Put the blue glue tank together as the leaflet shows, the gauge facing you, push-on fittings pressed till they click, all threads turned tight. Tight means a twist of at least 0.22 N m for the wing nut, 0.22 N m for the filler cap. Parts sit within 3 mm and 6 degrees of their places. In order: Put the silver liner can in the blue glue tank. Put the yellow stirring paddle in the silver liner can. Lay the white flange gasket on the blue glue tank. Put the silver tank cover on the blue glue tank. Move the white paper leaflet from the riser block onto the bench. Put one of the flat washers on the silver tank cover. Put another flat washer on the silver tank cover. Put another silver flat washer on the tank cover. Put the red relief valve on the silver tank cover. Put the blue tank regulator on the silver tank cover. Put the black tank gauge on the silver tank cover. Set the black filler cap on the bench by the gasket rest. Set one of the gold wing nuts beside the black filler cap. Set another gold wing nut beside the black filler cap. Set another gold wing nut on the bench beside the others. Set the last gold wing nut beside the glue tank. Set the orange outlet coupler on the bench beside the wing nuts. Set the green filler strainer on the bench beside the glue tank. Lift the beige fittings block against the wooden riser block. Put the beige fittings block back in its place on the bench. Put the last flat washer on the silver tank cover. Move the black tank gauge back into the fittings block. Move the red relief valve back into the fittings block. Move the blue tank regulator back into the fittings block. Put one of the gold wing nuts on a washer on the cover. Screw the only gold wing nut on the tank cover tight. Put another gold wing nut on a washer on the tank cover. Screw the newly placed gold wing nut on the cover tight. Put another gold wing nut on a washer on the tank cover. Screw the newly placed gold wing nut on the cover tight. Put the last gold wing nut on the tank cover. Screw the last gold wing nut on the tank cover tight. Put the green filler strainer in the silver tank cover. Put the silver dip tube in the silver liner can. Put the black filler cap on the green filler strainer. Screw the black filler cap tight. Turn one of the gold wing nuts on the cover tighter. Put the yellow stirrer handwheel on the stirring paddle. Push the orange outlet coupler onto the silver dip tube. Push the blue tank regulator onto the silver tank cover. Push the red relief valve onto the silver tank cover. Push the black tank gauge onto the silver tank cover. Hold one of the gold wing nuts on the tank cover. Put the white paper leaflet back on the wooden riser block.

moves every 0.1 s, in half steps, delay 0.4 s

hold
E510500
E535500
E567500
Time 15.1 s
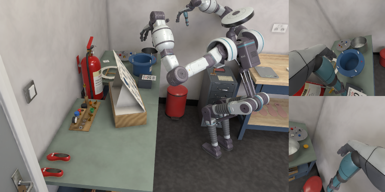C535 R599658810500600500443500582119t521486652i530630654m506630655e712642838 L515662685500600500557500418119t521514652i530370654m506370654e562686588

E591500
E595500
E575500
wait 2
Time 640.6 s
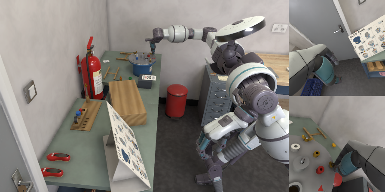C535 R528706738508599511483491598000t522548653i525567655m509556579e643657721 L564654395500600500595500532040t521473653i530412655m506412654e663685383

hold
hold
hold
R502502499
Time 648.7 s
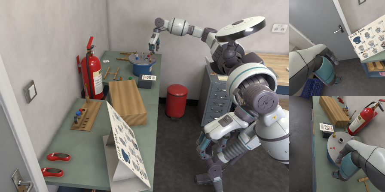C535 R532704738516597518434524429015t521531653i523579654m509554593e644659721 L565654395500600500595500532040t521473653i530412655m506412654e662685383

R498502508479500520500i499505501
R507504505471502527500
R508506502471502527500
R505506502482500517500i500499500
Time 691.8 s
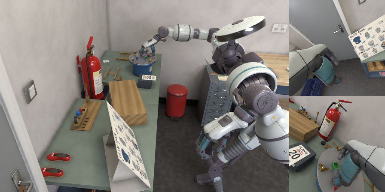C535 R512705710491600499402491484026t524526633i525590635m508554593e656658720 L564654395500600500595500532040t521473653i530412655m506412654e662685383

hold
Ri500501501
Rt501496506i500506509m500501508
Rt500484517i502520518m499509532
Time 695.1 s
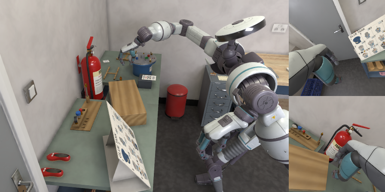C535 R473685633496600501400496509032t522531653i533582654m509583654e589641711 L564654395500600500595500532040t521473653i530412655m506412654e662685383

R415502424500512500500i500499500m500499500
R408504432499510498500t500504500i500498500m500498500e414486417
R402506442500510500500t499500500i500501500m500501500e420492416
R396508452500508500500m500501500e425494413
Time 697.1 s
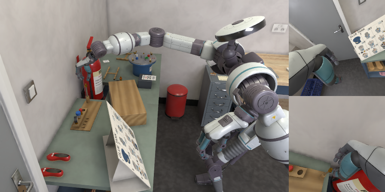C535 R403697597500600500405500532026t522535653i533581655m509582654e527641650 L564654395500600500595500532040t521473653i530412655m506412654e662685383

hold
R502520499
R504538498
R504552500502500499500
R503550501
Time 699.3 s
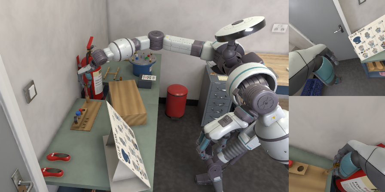C535 R403711597500600501405500532014t521540653i534573655m509574654e526646650 L564654395500600500595500532040t521473653i530412655m506412654e662685383

Rt500501500m500500499
Rt500505499i500499500m500500499
Rt500506499i499498500m500500499
hold
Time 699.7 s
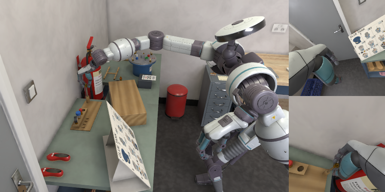C535 R403711597500600501405500532014t521537653i534574654m509568655e526646650 L564654395500600500595500532040t521473653i530412655m506412654e662685383

Ri499497499m500498499
Rt501505499i500496499
Rt501506499m500497499
hold
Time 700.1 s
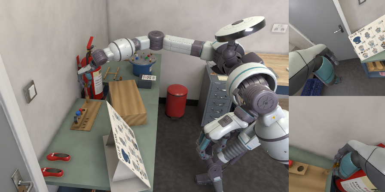C535 R403711597500600501405500532011t521540653i534574655m509568654e526646650 L564654395500600500595500532040t521473653i530412655m506412654e662685383

Rt501507498i499495498m500497499
Rm499497499
Rt501508498
Ri499495499
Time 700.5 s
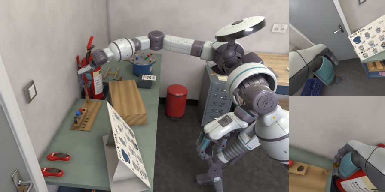C535 R403711597500600501405500532010t521540653i534574655m509567653e526646650 L564654395500600500595500532040t521473653i530412655m506412654e662685383

R500498500
Ri499494498
Ri499493498
R500486500t500508498m500498499
R500464500
R500440500
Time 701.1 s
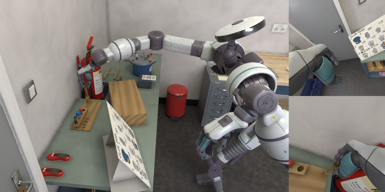C535 R403711597500600501405500532009t522541653i534574655m508566653e526646650 L564654395500600500595500532040t521473653i530412655m506412654e662685383

R502426499
R508426498t502509498e508462507
R521436497i498493498m500497500e509460513
R547446502t502510498
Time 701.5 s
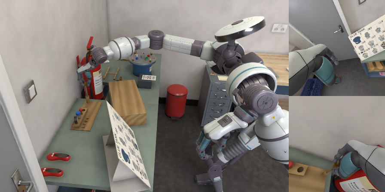C535 R403706597500600500405500532008t521541653i534573655m508565653e526645650 L564654395500600500595500532040t521473653i530412655m506412654e662685383

R576452506m500497499
R599460514
R608464518e554478582 Le500502500
R610466526e559478582
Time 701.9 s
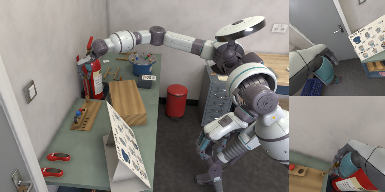C535 R406692596500600501405500532008t521541653i534574655m508565654e528638652 L564654395500600500595500532040t521473653i530412655m506412654e662685383

R610470533499502498500e562480580
R607472542498504496500
R602472549498506496500
R598474558500506496500e567492568
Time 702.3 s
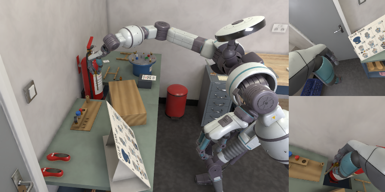C535 R426684599499600501405499532007t521542653i534574655m508564653e536634666 L564654395500600500595500532040t521473653i530412655m506412654e662686383

R593474565501506497500
R589472570501508497500
R585472576501508497500
R577472583501508497500e581504560
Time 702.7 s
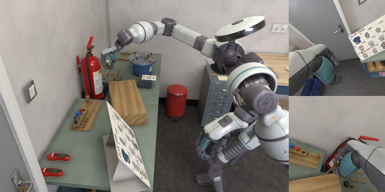C535 R445679606499600500406499535007t521542653i534574655m508564653e550631683 L564654395500600500595500532040t521473653i530412655m506412654e662686383

R572474590499510498500i498491497m500499500e583504555
R567474593498512496500
R565474597501512497500
R557476599501512497500
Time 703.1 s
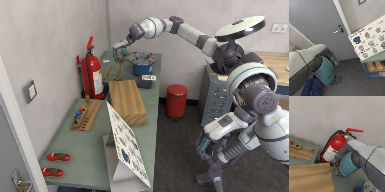C535 R465673622499600501408499540007t521542653i534574655m508564653e565632696 L564654395500600500595500532040t521473653i530412655m506412654e662686383

R552476604501514497500
R549478606499514498500
R544478606500514500500
R541478608502514499500
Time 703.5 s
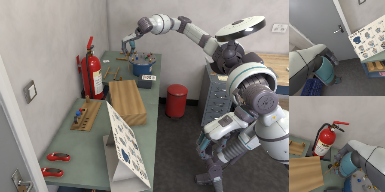C535 R479667641499600500412499547007t521542653i534574655m508564654e582634708 L564654395500600500595500532040t521473653i530412655m506412654e662686383

R537480610502514499500
R533482610502514499500
R529484612502514499500
R528484613500512500500
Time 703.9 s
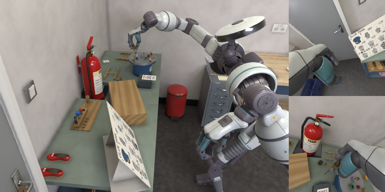C535 R489663663499600500417500555007t521542653i534574655m508564654e599639715 L564654395500600500595500532040t521473653i530412655m506412654e662686383

R526488614500510500500
R526490614500510500500
R523494613502510499500
R521498614502508499500
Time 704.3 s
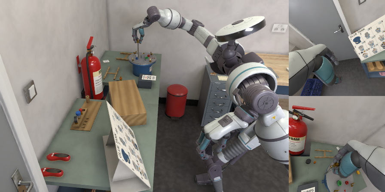C535 R495659685500600500422500563007t521542653i534574655m508564654e611643719 L564654395500600500595500532040t521473653i530412655m506412654e662686383

R520504615502506499500e537518505
R519512610501506502500e536522503 Le496500500
R521526605501506502500e536522503 Le504496500
R517538584e535518501
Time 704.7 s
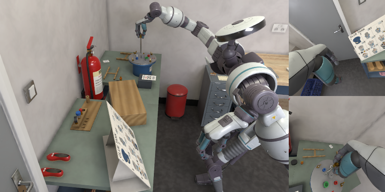C535 R500657708500600499427501568007t521542653i534574655m508564654e622647721 L564654395500600500595500532040t521473653i530412655m506412654e662686383

R512554555502504499500e530518500
R503542519
R499522503
hold
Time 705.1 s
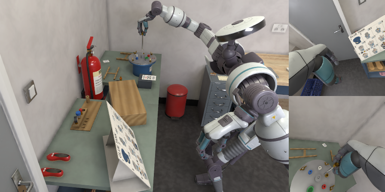C535 R504661730500600499429501571007t521542653i534574655m508564654e628650721 L564654395500600500595500532040t521473653i530412655m506412654e662685383

hold
hold
R501504502
R501508502
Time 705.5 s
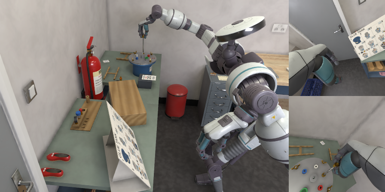C535 R505668735500600500430500572007t521542653i534574655m508564654e632653721 L564654395500600500595500532040t521473653i530412655m506412654e662685383

R501510502
R500508500
R500508500
R501508502
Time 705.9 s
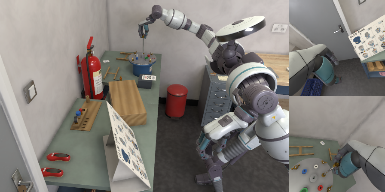C535 R505668735500600500430500572007t521542653i534574655m508564654e633653721 L564654395500600500595500532040t521473653i530412655m506412654e662685383

R499508503
R499508503
R500508500
R500508500
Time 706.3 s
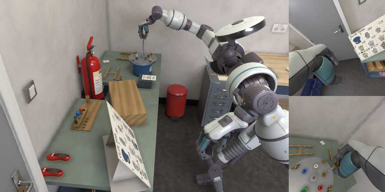C535 R505670735500600500430500572007t521542653i534574655m508564654e633653721 L564654395500600500595500532040t521473653i530412655m506412654e662685383

hold
hold
hold
R502526499
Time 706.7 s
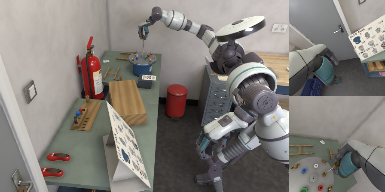C535 R505672735500600500430500572007t521542653i534574655m508564654e634653721 L564654395500600500595500532040t521473653i530412655m506412654e662685383

R502554499
R501574502
R498574501i499491497m500496498
R500576500t501507498m500497499e515510499
R499574498e515514499
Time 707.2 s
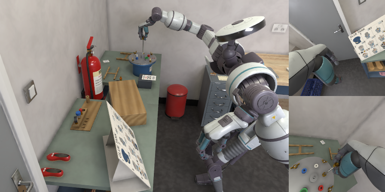C535 R505672736500600500430500572007t521542653i534574655m508564654e634653721 L564654395500600500595500532040t521473653i530412655m506412654e662685383

R500570500
R500562500t501510498i499495499m500498499
R503550501
R501536502t502506499i500498500
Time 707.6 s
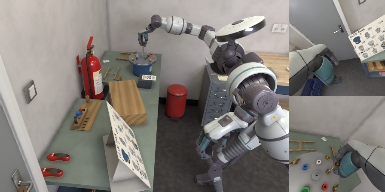C535 R505687736501600500430500572006t521542653i534573655m509564654e638655721 L564654395500600500595500532040t521473653i530412655m506412654e662685383

R500522500t502506498i499496499
R498508501t502507498i499495499
Rt502509498m500498500
Rt501510497i499495498
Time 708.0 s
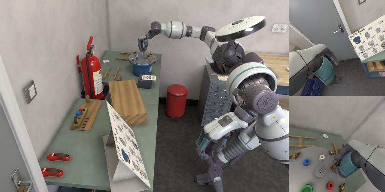C535 R505701735500600500430500572000t520545653i534569654m508561653e640656721 L564654395500600500595500532040t521473653i530412655m506412654e662685383

Ri499495498
Ri499494498m500498499
Rt502510497
hold
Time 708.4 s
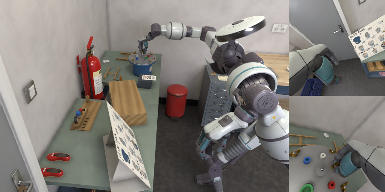C535 R505704735500600500430500572000t521545653i534569655m508561652e640656721 L564654395500600500595500532040t521473653i530412655m506412654e662685383

hold
R498500501
hold
hold
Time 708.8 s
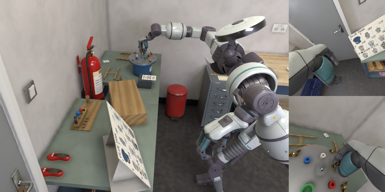C535 R506704735500600500430500572000t520546652i534569654m508559652e640656721 L564654395500600500595500532040t521473653i530412655m506412654e662685383

hold
R500500500
hold
R498500501
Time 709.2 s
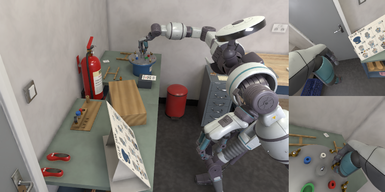C535 R506704735500600500430500572000t520547652i534569655m508558652e640656721 L564654395500600500595500532040t521473653i530412655m506412654e662685383

Rm500501500
Rt502506498i498495498
Rt501502499i499498499
Rt501498500i500501500m500503501
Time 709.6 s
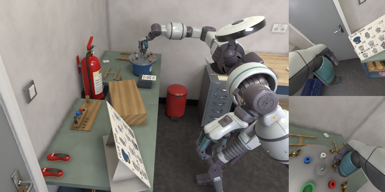C535 R506704735500600500430500572000t520547652i535569655m508558652e640656721 L564654395500600500595500532040t521473653i530412655m506412654e662685383

Rt501498500m500504501
Rt501498500i500501500
R500500500t500499500i500501500
Rt500498500i500502500m500503500
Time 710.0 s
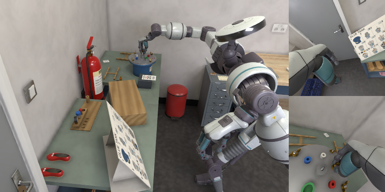C535 R506704735500600500430500572000t520547652i534569655m508558652e640656721 L564654395500600500595500532040t521473653i530412655m506412654e662685383

Rt500496500i500504500m500508501
Ri499503500m500512501
hold
R500500500t500500501m501508502
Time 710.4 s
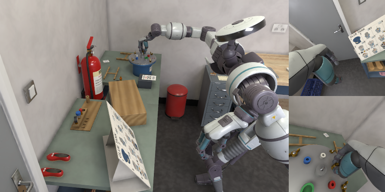C535 R506704735500600500430500572003t521543653i535571655m508561653e640656721 L564654395500600500595500532040t521473653i530412655m506412654e662685383

R500480500t500502501m501503501
R498452501t501500501i500502500m501503501
R491432491500498500500t501496500i500505500m500505500
R482432480500494500500t500492500i500509500m500508500
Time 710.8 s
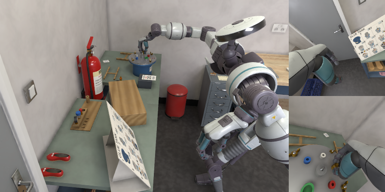C535 R506704735500600500430500572014t521539653i534575655m508572653e640656721 L564654395500600500595500532040t521473653i530412655m506412654e662685383

R465450457500492500500t500489500i500511500m500511500
R448472435500490500500t500489500i500511500m500511500
R434498418500486500500t500488500i500511500m500512500
R431516412500484500500i500508500
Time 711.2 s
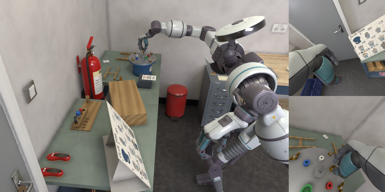C535 R505698735500600500430500572016t521540654i534576655m509576655e639655721 L564654395500600500595500532040t521473653i530412655m506412654e662685383

R431532412500480500500m500505500
R432538414500476500500
R436544417500474500500
R437546418498472501500
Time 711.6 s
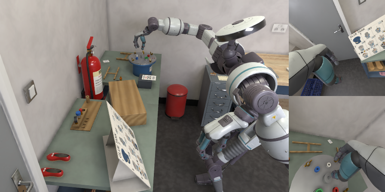C535 R496690723500600500425500566043t521526654i534590655m509590655e630652721 L564654395500600500595500532040t521473653i530412655m506412654e663685383

R437550418499472503500
R437552418499472503500e438486486 Le500498500
R438556420498474501500
R437554423498476501500
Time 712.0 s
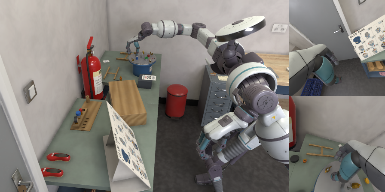C535 R482697705501600500415500553053t521522654i534595655m509595655e616649720 L564654395500600500595500532040t521473653i530412655m506412654e662685383

R442562423498478501500
R442564427501480502500
R447572433501484502500
R455578443499486503500
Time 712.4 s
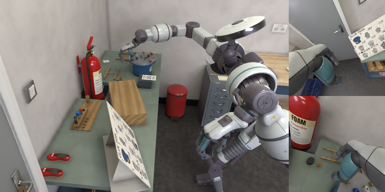C535 R469707689500600500407500536053t521521654i534595655m509595655e603646717 L564654395500600500595500532040t521473653i530412655m506412654e663685383

R470576462498490501500e457508480
R485564481498494501500
R494538494
hold
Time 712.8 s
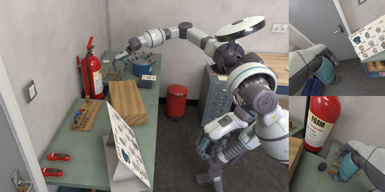C535 R457720674501600500403500522053t521521654i534595655m509595655e588647711 L564654395500600500595500532040t521473653i530412655m506412654e663685383

hold
hold
R500524500501500502500
R498548501
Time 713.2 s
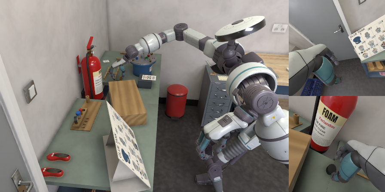C535 R453734668501600500402501517053t521521654i534595655m509595655e581649708 L564654395500600500595500532040t521473653i530412655m506412654e663685383

R500556500
R498542501
R500524500
hold
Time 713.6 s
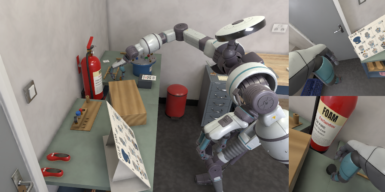C535 R453735668499600500402499517053t521521654i534595655m509595655e581649708 L564654395500600500595500532040t521473653i530412655m506412654e663685383

hold
Rt500504500i500497500m500498500
Rt500508500i500494500m500495500
Rm500495500
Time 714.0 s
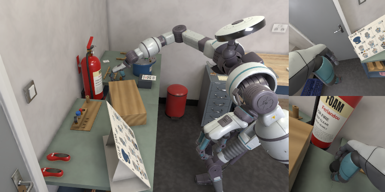C535 R452744668499600500402499517053t521521654i534595655m509595655e579652707 L564654395500600500595500532040t521473653i530412655m506412654e663685383

Ri500494500m500495500
Rt500505500i500494500m500495500
Ri500494500m500495500
Rt500500499i500499500m500495500
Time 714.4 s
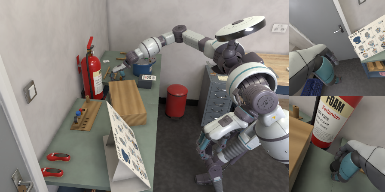C535 R452744668499600500402499517048t521525654i534592655m509593655e579652707 L564654395500600500595500532040t521473653i530412655m506412654e663685383

Rt501502499i500497499m500499500
Rt501507499i499495499m500499499
Rt501512498i499494499m500498499
Rt501511498
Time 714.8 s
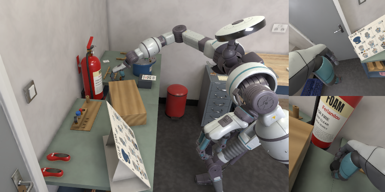C535 R452744668499600500402499517038t521529654i534587655m509587655e579652707 L564654395500600500595500532040t521473653i530412655m506412654e663685383

Rm500497499
hold
Ri499493499m500496499
hold
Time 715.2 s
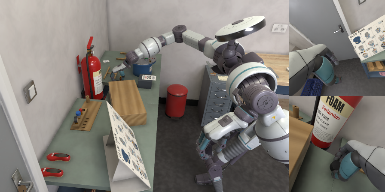C535 R452744668499600500402499517036t521529653i534586655m509586654e579652707 L564654395500600500595500532040t521473653i530412655m506412654e663685383

R500496500i499493498
R501474502500498500500
R504446503500496500500e516480509
R519422514500492500500e535474517
R539412526502488499500
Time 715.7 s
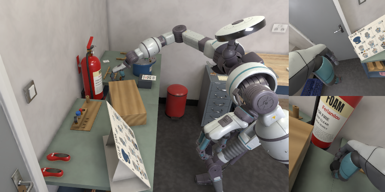C535 R452744668499600500402499517036t521530653i534586655m509586654e579652707 L564654395500600500595500532040t521473653i530412655m506412654e663685383

R557412542500482500500t501511498
R571424550499478498500t501512498i499493499m500496499
R573426554499472498500
R575426553499468498500
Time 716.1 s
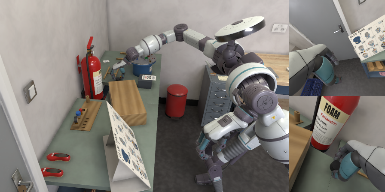C535 R454735669499600500401499514036t521530653i534585655m509586654e583649709 L564655395500600500595500532040t521473653i530412655m506412654e663685383

R574428551499464498500
R575430553499462498500
R575432553499460498500
R575432554499460498500
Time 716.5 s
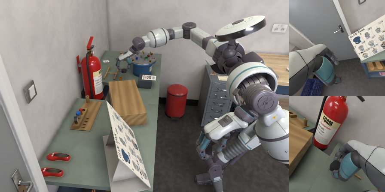C535 R467718678499600500400499499035t521530653i534586655m509586654e601648716 L564654395500600500595500532040t521473653i530412655m506412654e663685383

R576434556499462498500
R579440557501466497500e557516503
R583448559501470497500e554520502
R586460560499474498500e555522500
